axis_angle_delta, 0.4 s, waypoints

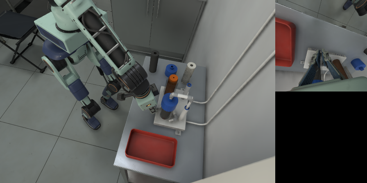R 550 -64 49, 18 27 -95, -84 55 0, 8. Base. Camera 691 -380 709, -31 44 -84, 79 61 2

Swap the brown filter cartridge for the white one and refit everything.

position: 1.0 -1.3 0.1; rotation: 0.00 -0.01 1.00 20.1; gripper: 0.0
base: 0.0 0.0 0.0
